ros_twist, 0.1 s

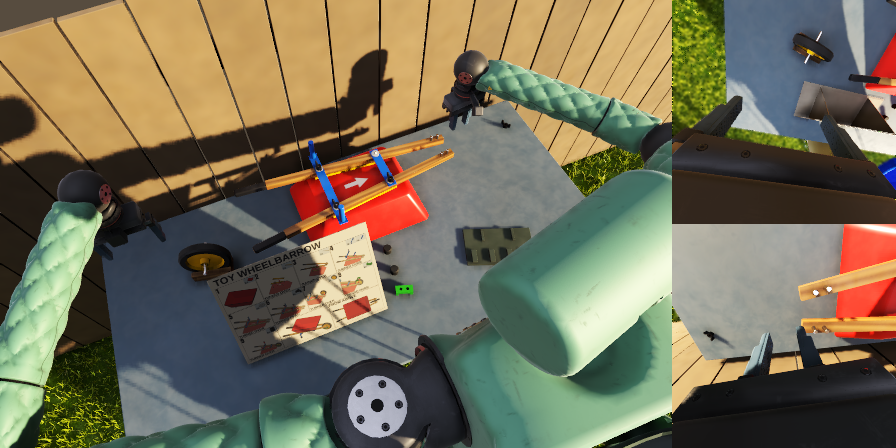R 798 -321 208, 0 0 -100, -11 99 0, 34. L 628 601 404, 0 0 -100, 0 -100 0, 110. Base. Camera -5 283 1303, 49 -11 -87, -35 -93 -8

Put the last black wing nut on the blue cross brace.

right_twist: {linear: {x: 0.082, y: -0.269, z: -0.003}, angular: {x: 0.02, y: 0.03, z: 0.30}}
right_gripper: {position: 0.034}
left_twist: {linear: {x: 0.000, y: 0.000, z: 0.000}, angular: {x: 0.00, y: 0.00, z: 0.00}}
left_gripper: {position: 0.110}
cmd_vel: {linear: {x: 0.000, y: 0.000}, angular: {z: 0.00}}
